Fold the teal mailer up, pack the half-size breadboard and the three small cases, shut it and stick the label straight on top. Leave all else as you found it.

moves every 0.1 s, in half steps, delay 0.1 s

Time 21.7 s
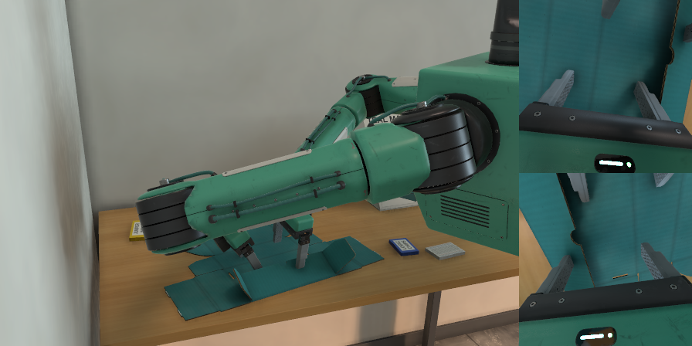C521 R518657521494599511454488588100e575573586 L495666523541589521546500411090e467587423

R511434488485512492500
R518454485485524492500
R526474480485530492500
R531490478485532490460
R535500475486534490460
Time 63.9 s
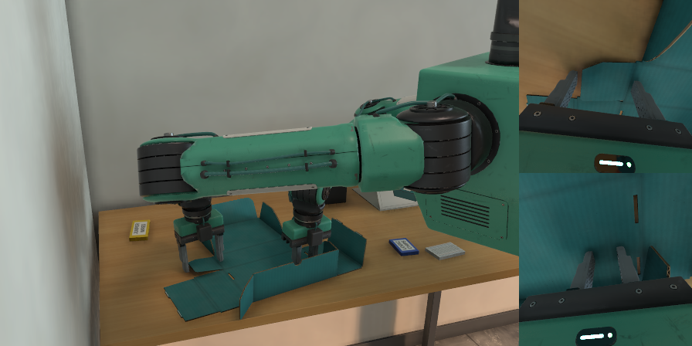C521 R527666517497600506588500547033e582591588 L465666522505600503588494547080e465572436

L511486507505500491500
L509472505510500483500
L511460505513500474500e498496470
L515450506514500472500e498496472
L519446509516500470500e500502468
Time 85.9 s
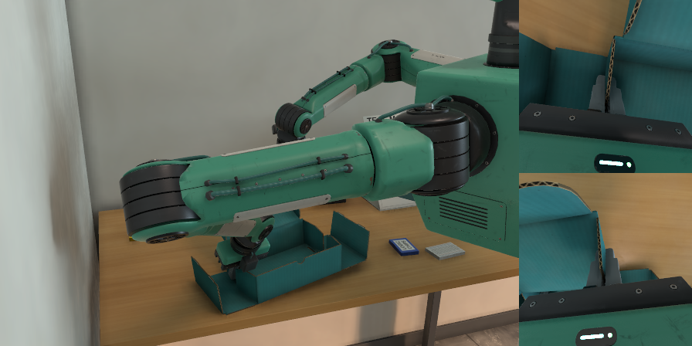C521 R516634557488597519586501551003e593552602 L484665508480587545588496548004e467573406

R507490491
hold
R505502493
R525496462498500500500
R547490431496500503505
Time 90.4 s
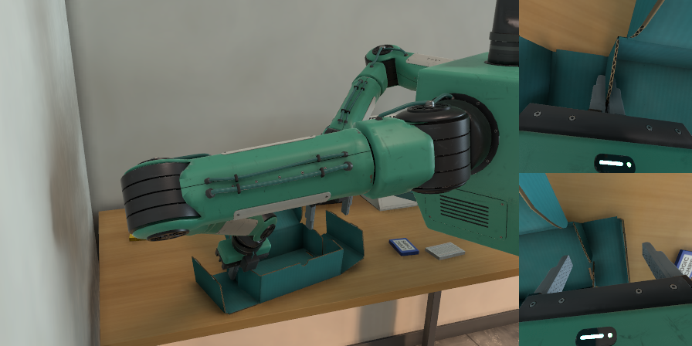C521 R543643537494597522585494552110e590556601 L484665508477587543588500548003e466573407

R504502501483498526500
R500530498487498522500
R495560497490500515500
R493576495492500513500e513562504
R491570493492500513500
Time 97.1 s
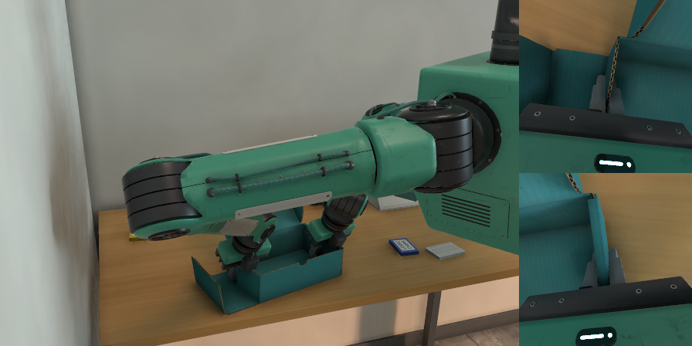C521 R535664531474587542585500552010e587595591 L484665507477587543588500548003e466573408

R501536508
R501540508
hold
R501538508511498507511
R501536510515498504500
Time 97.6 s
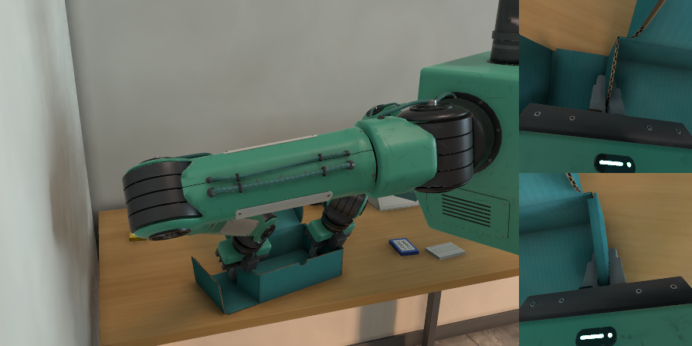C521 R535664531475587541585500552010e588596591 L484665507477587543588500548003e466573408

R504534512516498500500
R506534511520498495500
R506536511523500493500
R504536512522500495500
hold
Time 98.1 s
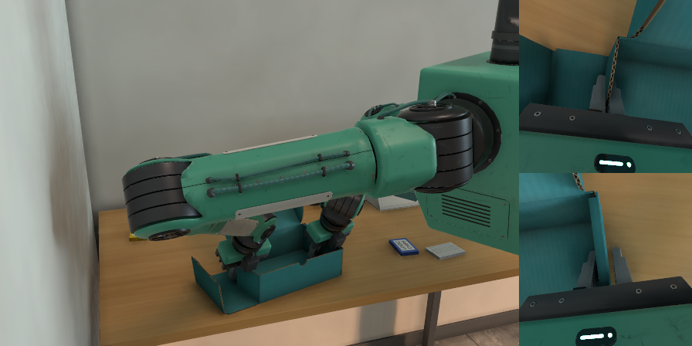C521 R536664531479588544585494553021e586595589 L484665507477587543588500548003e466573408

hold
hold
hold
R497518508510502515479 L502510500495500497528
R495504507505502522500e505500505 L504502497
R497502508507502519500 L508466487495500491500e498466488
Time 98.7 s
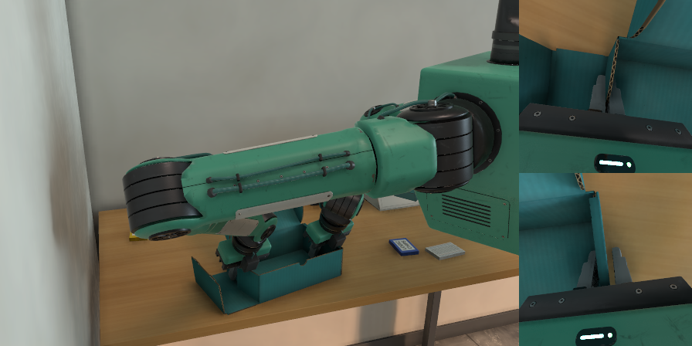C521 R536664531478588543585495553013e586596590 L484665507477587543588500548004e466573408

L515418478494500487520
L520392471492500485500
L516394468490500483500
R501508506 L484414460490500483500
L451438452491498481500e525462430
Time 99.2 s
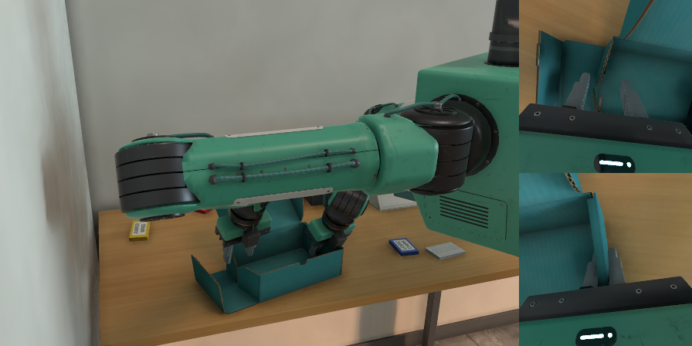C521 R535663531473586543585501552009e587595591 L487647502487592538587493548046e468561399

L426470446491498481500e525476434
L416498449491498481500
L433542471492500483500
L459578496492500485500
L486600516494498489500
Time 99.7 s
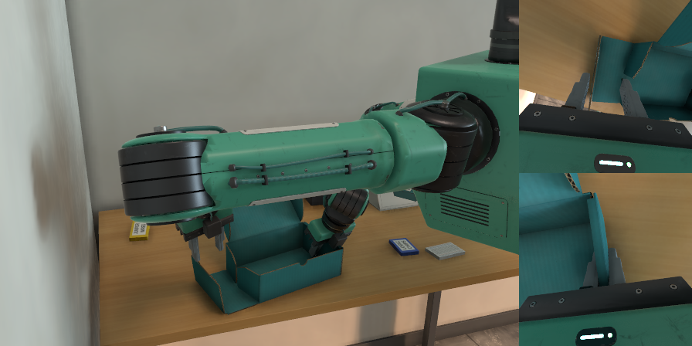C521 R535663531473586543585500552009e587595591 L469642490502595531585482550046e473556386

L501598524e476528564
L506564517e486518542
hold
hold
hold
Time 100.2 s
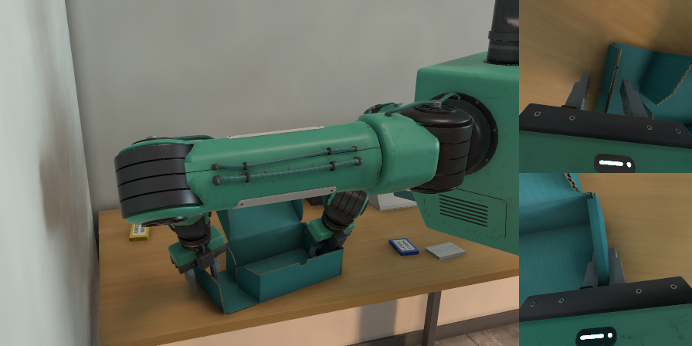C521 R535663531474587543585500552009e587595591 L468661493507596529583479551046e469562396

hold
hold
L503498504
L505498503
hold
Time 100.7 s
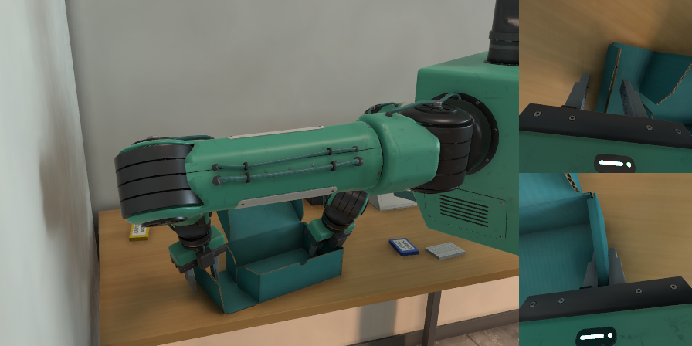C521 R535663531474586543585500552009e587595591 L468660493506596529583479551046e468562396

hold
hold
L500498500500500500460
L496498501500500500460
L498498500500500500460
L502496502498500502479
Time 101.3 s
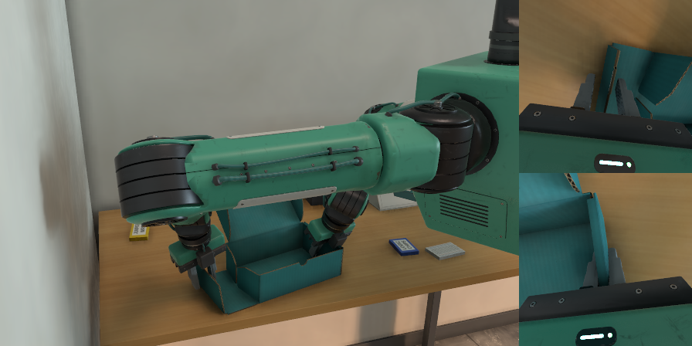C521 R535663531474586543585500552009e587595591 L467660494506596529583479551021e468562396

L511480505491502511500
L517464510487500522500
L524454513483500526500
L528452514481500527500
L535456517481500527500e487468564
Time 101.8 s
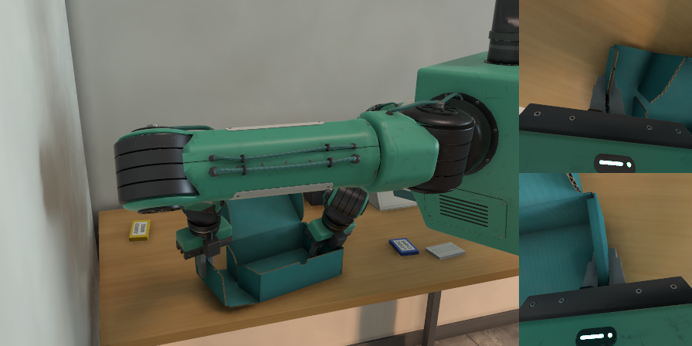C521 R536663531474587543586500552009e587595591 L469654495492598520585496552003e467558400

L539460519481500527500
L541466523481500527500
L539472523483498525540
L526480517497500506540
L511490507508500487540
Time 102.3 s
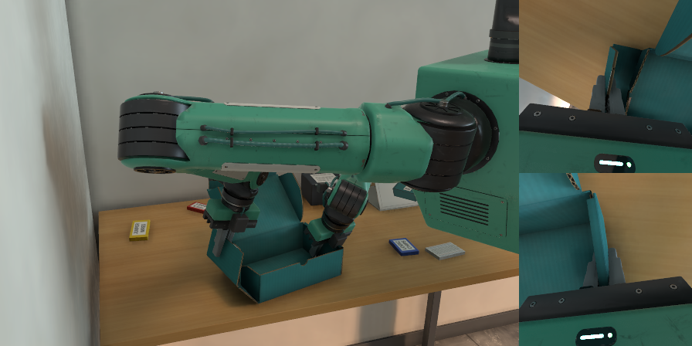C521 R536663531474587542586500552009e587595591 L477645500467594505582526550013e464552419

L501498496515500476540
L499500496516500472540
L500498500516500472537
L502496500515500474500
L502496500515500474500
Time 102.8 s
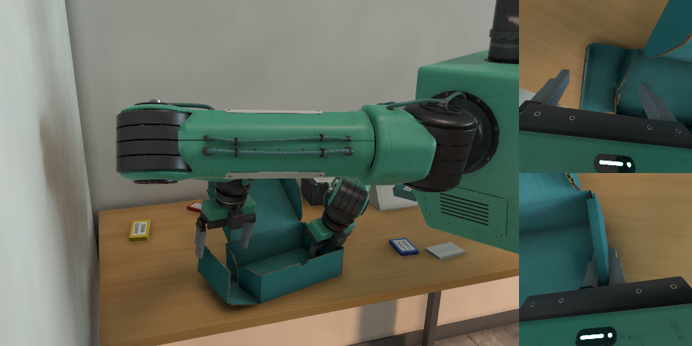C521 R535663531473586543585500552009e587594591 L478644500485598515585504552110e466554408

L502502500515500476500
L504528501513500480500e505518481
L509558505510500485500e498524502
L511574509508500487500
L513568508508500487500
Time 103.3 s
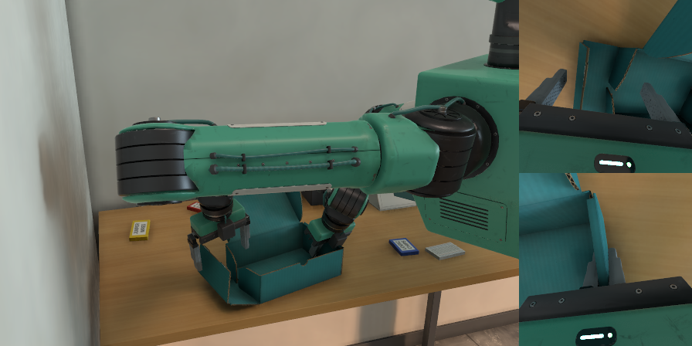C521 R535663531474587542585501552009e587596591 L478650500504596527584482551110e467558401

L519532509510500485500
L526488513513500480500
L526464513517498477500
L528462512521498477500
L528462514527494478500
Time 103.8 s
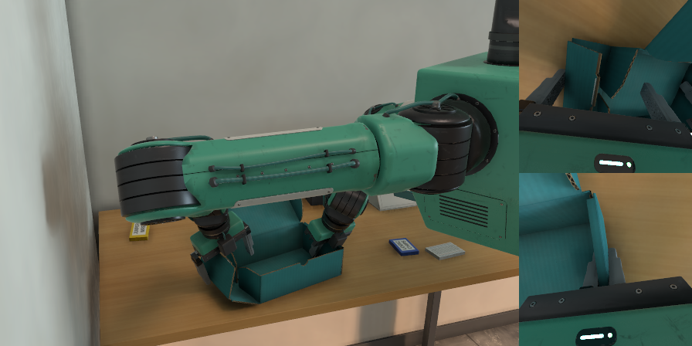C521 R535663531474587542585500552009e587595591 L482655503519591537579464549110e468563399

L526464515530492482500
L526468513532488485500
L524468511533486487500
L523470509531484490500
L522472511529484490500
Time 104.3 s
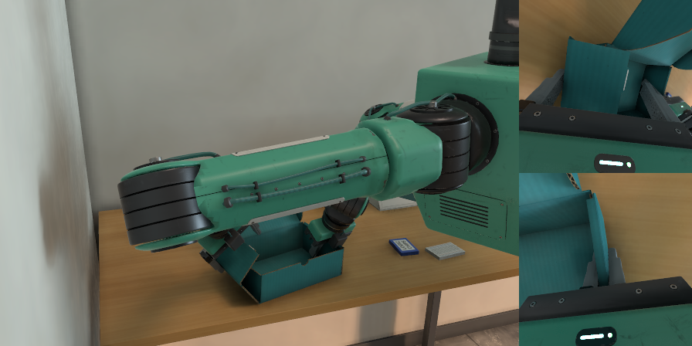C521 R535663531473587542585501552009e587595591 L488646506527575561569441542110e472567387

L524474513528486486500
L524478513524490483500
L517486510515494488500
hold
L505496503502500498500
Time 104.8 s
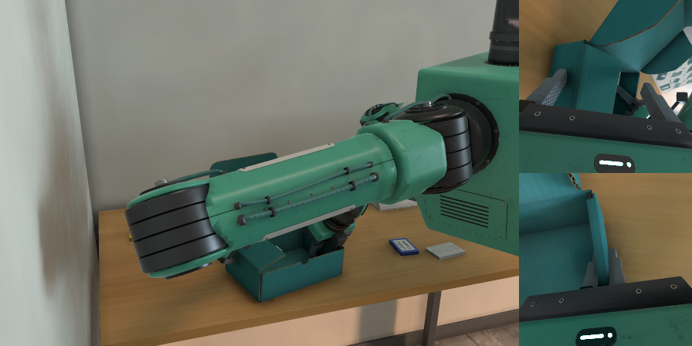C521 R535663531473586542585501552009e587595591 L492641508526557578558426535110e475571381

hold
hold
L500506498
L495514495500500500480
L493522493495500507500e495496509
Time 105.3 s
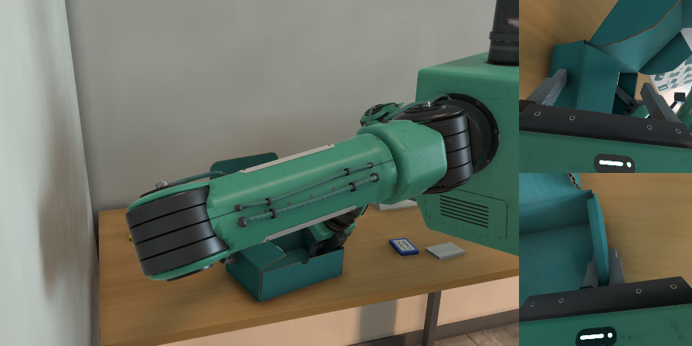C521 R536663531473587542585501552009e587595591 L492641508526556578557425534110e476571380

L495526497492500513476e487482522
L500528500488500518500e479466537
L508530501487500520500e479472541
L508530501483500525491e485492534
L504534499482500529500e491518523
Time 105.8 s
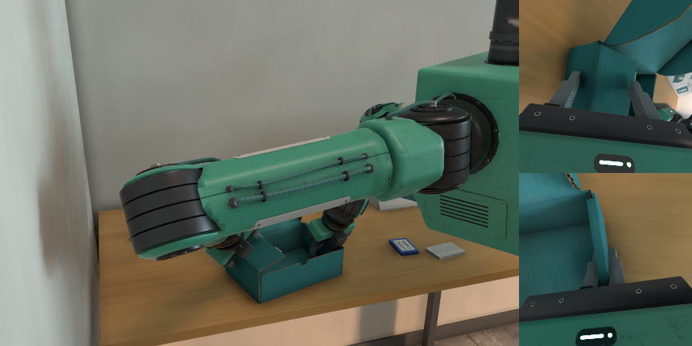C521 R536663531474587542585500552009e587595591 L490648507519565574565436540073e473566385

L504536501482500529493e491528525
L500536500482500531500
L498530500483500526490
L498516500
L502506502497500505500
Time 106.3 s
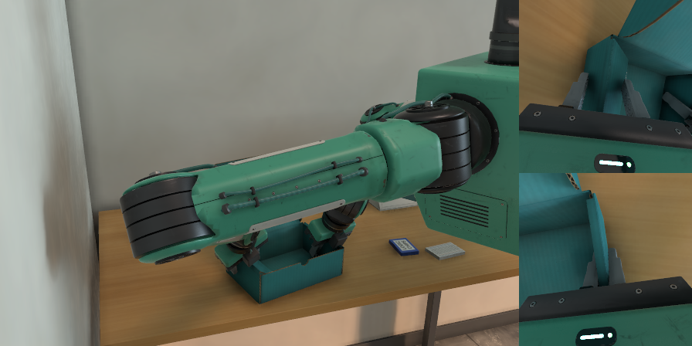C521 R536664531474587542585500552009e588595591 L489656507500578562579462548048e471572391

hold
hold
L500510498493500511490
L495520497487500522490
L495524497483500526490
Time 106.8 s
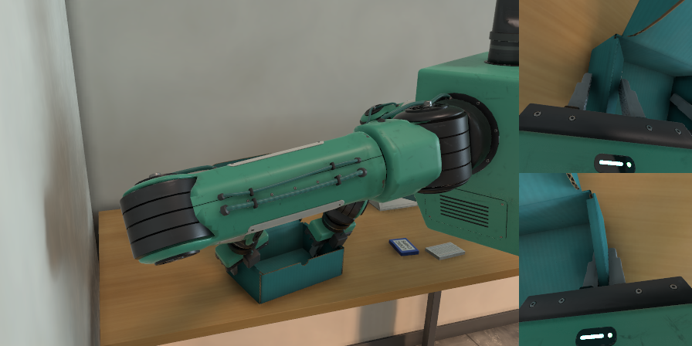C521 R536663531474587542585500552009e587595591 L489658506496580560581467549039e471573392

L493520495485500524462
L491514493485500522500
L495510497487500520500
L500510498490500515500
L500510500493500511500
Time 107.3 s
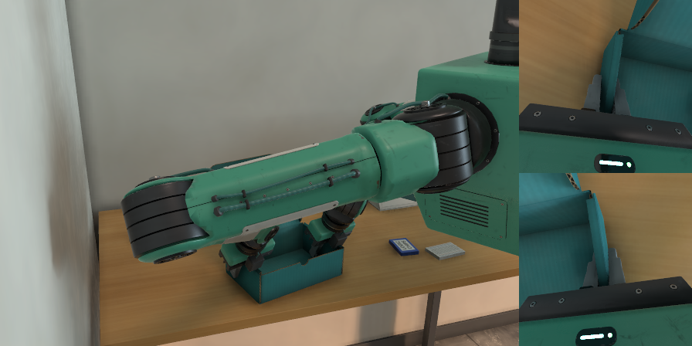C521 R536664531474587542585500552009e588595591 L487661505477584548585493552012e469576399

L502510500497500505500
hold
hold
hold
hold
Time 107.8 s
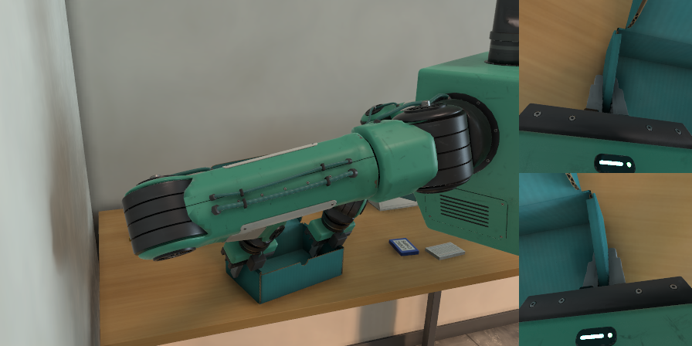C521 R536664531475587541585500552009e588595591 L486662505472585545585500552009e468577402

hold
L504518499502500500508
L504528499
L504536499500500500508e500516512
L504538499500500498508e500514514
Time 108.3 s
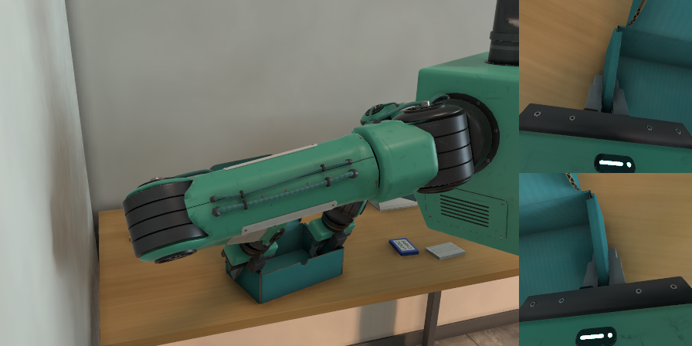C521 R536664531474587541585500552009e588595591 L486663505472584546585500552009e468578402

L502534502
L500530502
hold
hold
hold
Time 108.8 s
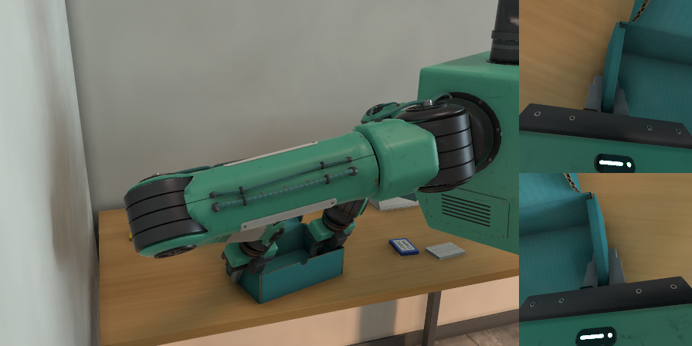C521 R536664531474587542585500552009e588595591 L487665505474586543585500552010e468577404

hold
hold
hold
hold
hold
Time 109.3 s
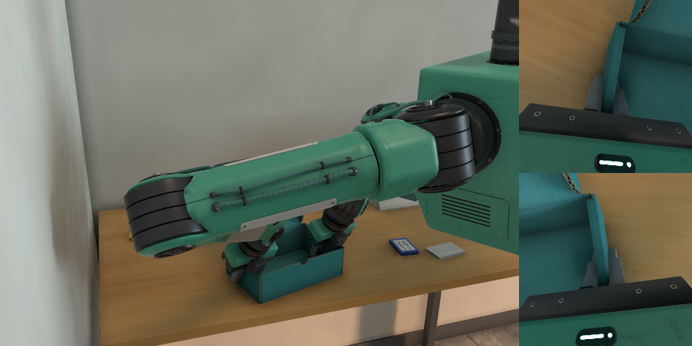C521 R536664531474587542586500552009e588595591 L487665505474587543585500552010e468577404

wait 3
L499532504
L499536504
L499538504
L499538504509500505511
L499536504507500507500
